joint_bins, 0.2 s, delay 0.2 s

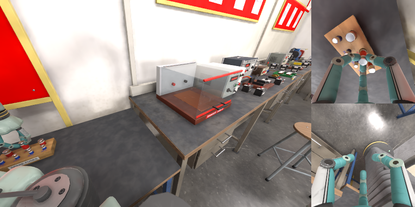R joints 133 40 -126 116 -88 86 39, 421 -206 959, 0 -1 -100, -100 3 0, 50, tips 0 -33 146, 29 16 147, -28 17 147. L joints 89 127 -81 65 -135 121 -31, -51 787 884, 0 0 -100, 30 95 0, 15, tips 0 16 145, 14 -8 146, -14 -8 146. Torso joints 250. Base. Head 40 30. Camera 91 60 1311, 66 56 -50, 64 -77 0

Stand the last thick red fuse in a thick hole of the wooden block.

128 128 128 128 128 128 128 89 128 128 128 128 128 128 128 128 128 131 128 125 129 128 126 130 2 128 128 128 128 128 128 128 128 128 128 128 128 128 128 128
